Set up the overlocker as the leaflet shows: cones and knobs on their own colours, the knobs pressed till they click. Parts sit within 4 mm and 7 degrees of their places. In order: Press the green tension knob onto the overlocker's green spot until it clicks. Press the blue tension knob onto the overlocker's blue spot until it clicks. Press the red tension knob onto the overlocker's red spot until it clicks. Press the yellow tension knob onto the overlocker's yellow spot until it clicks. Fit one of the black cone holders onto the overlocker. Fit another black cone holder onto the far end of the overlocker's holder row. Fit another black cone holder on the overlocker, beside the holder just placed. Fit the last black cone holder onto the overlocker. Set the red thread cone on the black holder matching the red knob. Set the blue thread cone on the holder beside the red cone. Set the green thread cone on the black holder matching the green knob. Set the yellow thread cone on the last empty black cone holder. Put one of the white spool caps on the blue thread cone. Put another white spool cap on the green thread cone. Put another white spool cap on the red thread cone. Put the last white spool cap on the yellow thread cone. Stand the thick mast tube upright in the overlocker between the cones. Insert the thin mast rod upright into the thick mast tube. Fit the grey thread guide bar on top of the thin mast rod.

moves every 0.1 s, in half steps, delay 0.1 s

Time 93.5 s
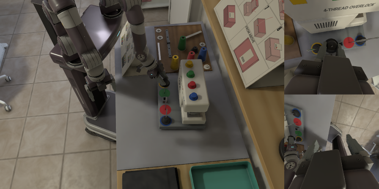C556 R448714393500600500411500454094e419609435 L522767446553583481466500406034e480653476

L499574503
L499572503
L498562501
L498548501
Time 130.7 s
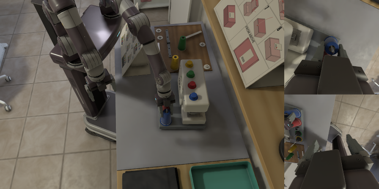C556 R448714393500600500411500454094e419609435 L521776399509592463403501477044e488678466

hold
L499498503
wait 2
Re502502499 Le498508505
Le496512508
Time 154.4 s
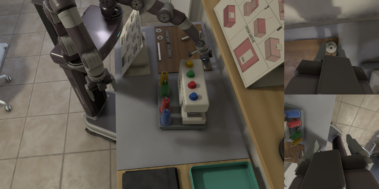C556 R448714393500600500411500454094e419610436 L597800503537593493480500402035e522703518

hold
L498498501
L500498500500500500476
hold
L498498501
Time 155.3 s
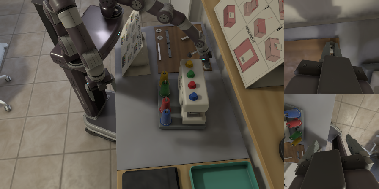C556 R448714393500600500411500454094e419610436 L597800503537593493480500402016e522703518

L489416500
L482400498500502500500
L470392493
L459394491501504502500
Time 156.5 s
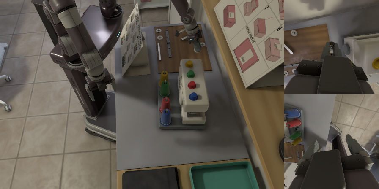C556 R448714393500600500411500454094e419610436 L571748493537592488469501405016e506642514

L412452437501522502500
L414458430501524502500
L416466423501526502500
L420472418499528503500
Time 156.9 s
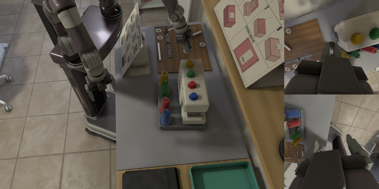C556 R448714393500600500411500454094e419610435 L553738480535592483455501411016e493631510

L425478412499530503500
L428484404499530503500
L433490400498530501500
L440496396498528501500
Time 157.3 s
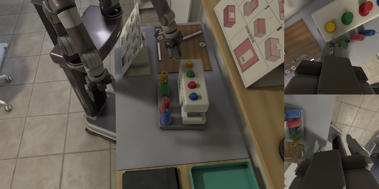C556 R448714393500600500411500454094e419610436 L536733460529593476436501423016e484627502

L448502393498528501500
L454508391498526501500
L460514391498524501500
L466520391498522501500
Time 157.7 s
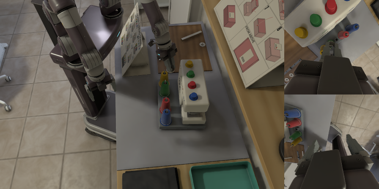C556 R448714393500600500411500454094e419610436 L527734440525593472424501435016e481630494

L474524390498520501500
L481530392498518501500
L488538394497514499500
L494548398497512499500
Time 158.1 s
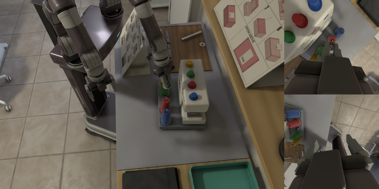C556 R448714393500600500411500454094e419610436 L522739418520593469416500446016e481641481

L498556416497510499500
L502560438
L503552465
L501542485498502501500
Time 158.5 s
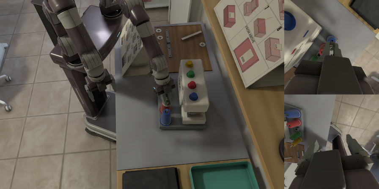C556 R448714392500600500411500454094e419610436 L522750400519593467412500452016e483658470

L499522498
hold
L499498503
hold
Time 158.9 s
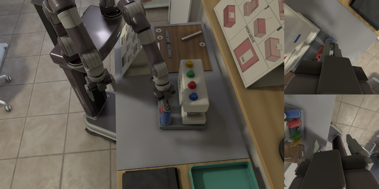C556 R448714393500600500411500454094e419610436 L522756398518592466412500452016e484664468

hold
hold
hold
L499496504
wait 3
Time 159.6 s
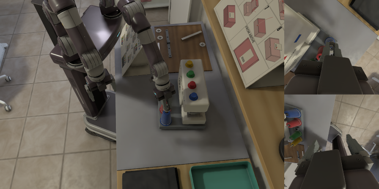C556 R448714393500600500411500454094e419610436 L522756398518593467412500452016e484664468

L498502505
L498506505
L499508504
L499508503499500498500
L499508503
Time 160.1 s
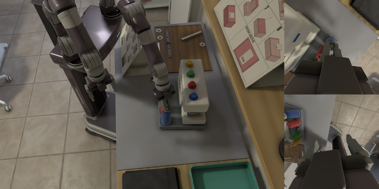C556 R448714393500600500411500454094e419610436 L522757398518593467412500452016e484664468

L499510503
L499510503
L499510504
L499510504
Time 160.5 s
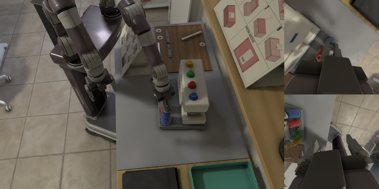C556 R448714393500600500411500454094e419610436 L522760398519592466412500452016e484666467

L499510504
L497510503
L497510503
L497510503
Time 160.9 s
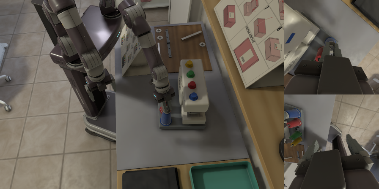C556 R448714393500600500411500454094e419610436 L522762398519592466412500452016e484668467

L499510504
L499510504
L499510504
L497506503
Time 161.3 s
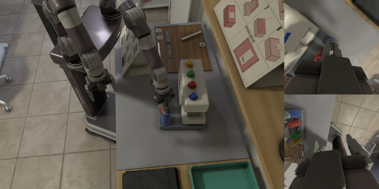C556 R448714393500600500411500454094e419610436 L522765398519592466412500452016e484670467

L497502503
hold
hold
L499500504500500500519
hold
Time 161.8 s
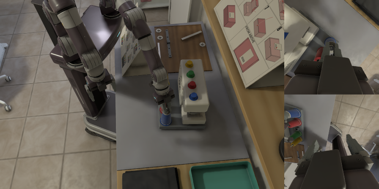C556 R448714393500600500411500454094e419610436 L522766398519592466412500452016e484671467

hold
hold
L496488512
L492472530500498500500
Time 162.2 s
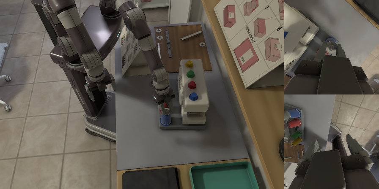C556 R448714393500600500411500454094e419610436 L522766398519592466412501452035e484671467

L490458556500496500500
L490450582503494501500
L495454601503490501500
L501466612503486503500
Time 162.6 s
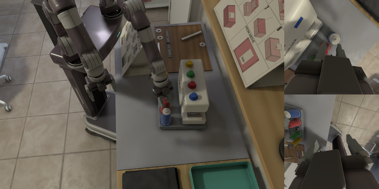C556 R448714393500600500411500454094e419610436 L520758411520592467414501450035e483654474

L507478616505484502500
L511486617506484504500
L514494618506482504500
L512498621508480504500
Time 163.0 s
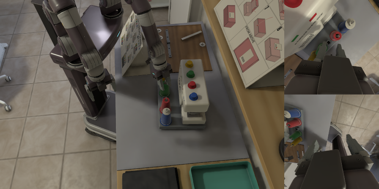C556 R448714393500600500411500454094e419610435 L522754431521593471419500442035e485645483

L512500621508478504500
L513504623506476504500
L511508623506476506500
L511508621506474506500
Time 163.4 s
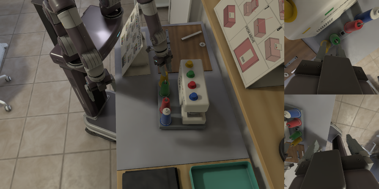C556 R448714393500600500411500454094e419610435 L524754455522595478429500430035e487639493

L511510621506472506500
L509512622506470506500
L509514624505468507500
L507514625505466507500
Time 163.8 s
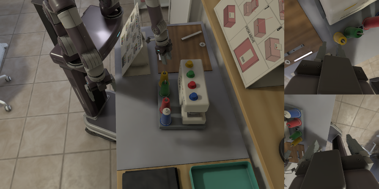C556 R448714393500600500411500454094e419610435 L526757479522597485443500418035e491637503

L505516623505466509500
Re502500499 L504516621505464509500e507514569
L502518622505462507500
L502518620503462508500
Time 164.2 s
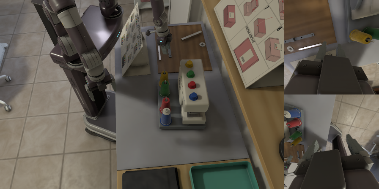C556 R448714393500600500411500454094e419609435 L527761504519598493465500406035e496638515

L499520619503460508500
L498520615503460508500
Re500502500 L497520613501460508500e517518574
L495522612501460508500e522518575
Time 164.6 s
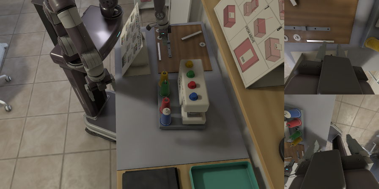C556 R448714393500600500411500454094e419609435 L526765527514599499492500400035e499641529

L494524610500460506500e512522578
L493526613500460506500
L491526613500462506500e495532582
Re499498498 L491528613498462505500e486536581
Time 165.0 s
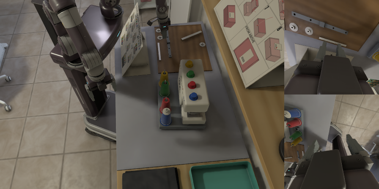C556 R448714393500600500411500454094e419609435 L525771549509600502520500402035e505646545

L489532614498462505500
L484536612498462505500
L481542608499464504500
L483546608499466504500
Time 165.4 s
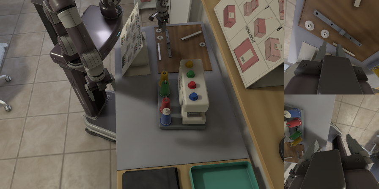C556 R448714393500600500411500454094e419609435 L522778572504600501545499411035e502654562

L484550599499470504500
L484552588501476502500
L489548565503482501500
L492542537503490501500
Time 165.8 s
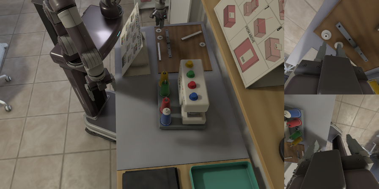C556 R448714393500600500411500454094e419609435 L519790594501600500564499423035e499669579

L497528516
L498512505
hold
hold
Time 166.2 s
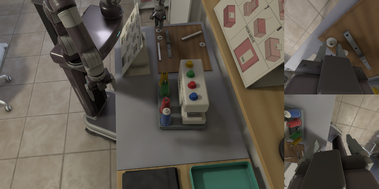C556 R448714393500600500411500454094e419609435 L518795598500600500567500425035e499672580

hold
hold
L499500498
L499500496
hold
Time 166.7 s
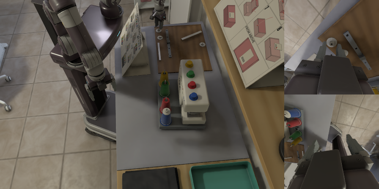C556 R448714393500600500411500454094e419609435 L518795598500600501567500425035e499672580

hold
hold
L499512498500498500500
L499526498
L497532499
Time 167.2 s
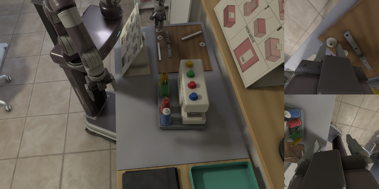C556 R448714393500600500411500454094e419609435 L518796597500600501567500426035e500673580

L498526501499500498500
L497514499
L499504498
hold
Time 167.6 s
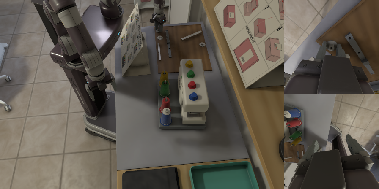C556 R448714393500600500411500454094e419609435 L518802597501600500567500426035e500679581

hold
L498498501500500500476
hold
hold
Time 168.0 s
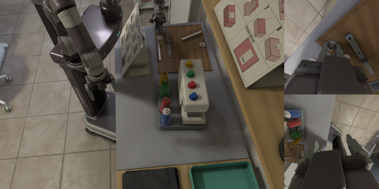C556 R448714393500600500411500454094e419609435 L518802597501600500567500426017e500679581

L499498498
L499494496
L501472491500502500500
L504450482500506500500
L511436452500514500500
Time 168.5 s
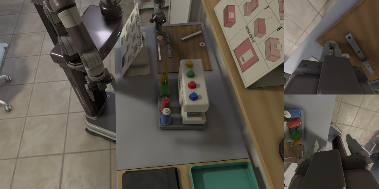C556 R448714393500600500411500454094e419609435 L518800597501600500567500426017e500677581

L517436422500522500500
L521440404500528500500
L521446395498532501500
L522450393498534501500
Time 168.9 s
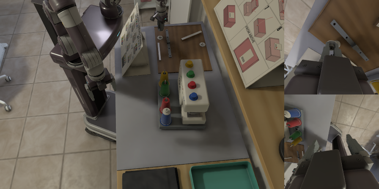C556 R448714393500600500411500454094e419609435 L522787583501600501556500417017e503664570

L522454393498536501500
L519458390498538501500
L514460387498538501500
L512462388498540501500
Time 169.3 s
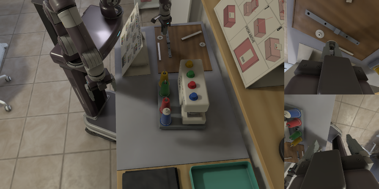C556 R448714393500600500411500454094e419609435 L527778561501600501533501406017e506654554

L512462388498540501500
L509464387498540501500
L509464387498540501500
L505466386498540501500
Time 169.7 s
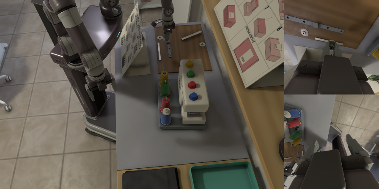C556 R448714393500600500411500454094e419609435 L529770537501600501505501400017e506647536

L504468384497540499500
L502470385497540499500
L498470384498538501500
L496470385498536501500
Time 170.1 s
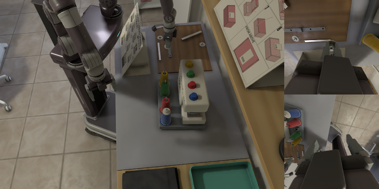C556 R448714393500600500411500454094e419609435 L530764514501600501477501403017e503642520

L495472383498536501500
L493474384496536501500
L490474385496534501500
L487476384498532501500
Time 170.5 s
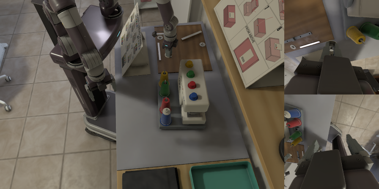C556 R448714393500600500411500454094e419609435 L529758490501600500452501412017e498640506

L485478384498530501500
L483482383498528501500
L479486386498528501500
L478496393498526501500
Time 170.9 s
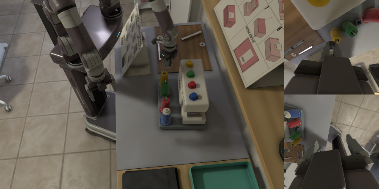C556 R448714393500600500411500454094e419609435 L526753462501600500433501426017e492643491

L480508407497522499500
L485520439497514499500
L492528471
L497520492
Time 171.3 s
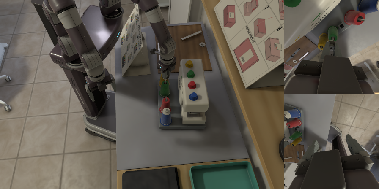C556 R448714392500600500411500454094e419609435 L522755447501600500424501435017e490647484

hold
L499500503
hold
hold
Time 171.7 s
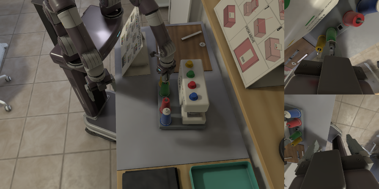C556 R448714393500600500411500454094e419609435 L522758445501600499424500436017e491650483

hold
L501498504
hold
L499498504
hold
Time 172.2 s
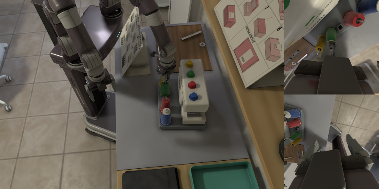C556 R448714393500600500411500454094e419609435 L522758445501600499424500436017e491650483

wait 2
L499500503
L499504504
L499506504
L499508503
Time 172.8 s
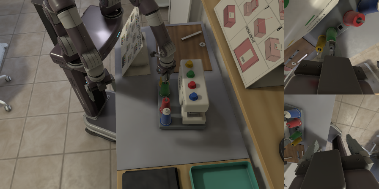C556 R448714393500600500411500454094e419609435 L522758446501600499424500436017e491650483

L499510503
L499510503
L499510503
L499510503
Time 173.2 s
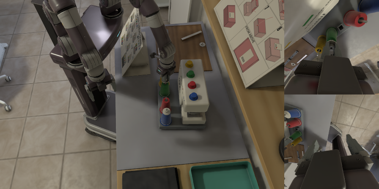C556 R448714393500600500411500454094e419609435 L522761446501600499424500436017e491652482

L499510503
L499510503
L499510503
L499510503
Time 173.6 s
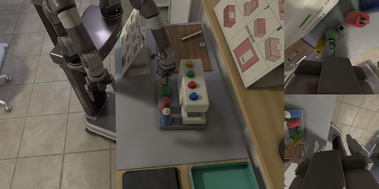C556 R448714393500600500411500454094e419609435 L522763446501600499424500436017e492653482

L499510503
L499510503
L499510503
L499510503
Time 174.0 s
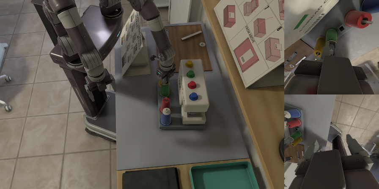C556 R448714393500600500411500454094e419609435 L522765446501600499424500436017e492655481

L499506503
L499502503
hold
hold
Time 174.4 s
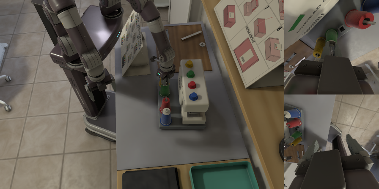C556 R448714393500600500411500454094e419609435 L522767446501600499424500435017e493656481

L499498503500500500518
hold
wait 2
L497496503
L492476513
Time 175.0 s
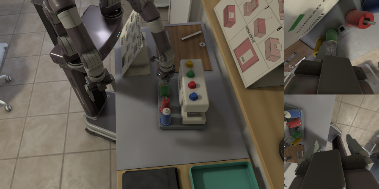C556 R448714393500600500411500454094e419609435 L522767446501600499424500435035e492656481

L488454525
L494436549497494499500
L508434571497486497500
L530446587496478495500
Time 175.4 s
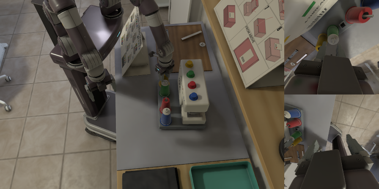C556 R448714392500600500411500454094e419609435 L521758453502600498425500433035e490644488

L550466595496472495500
L561486597496468495500
L569498595496468495500
L573508593495468493500
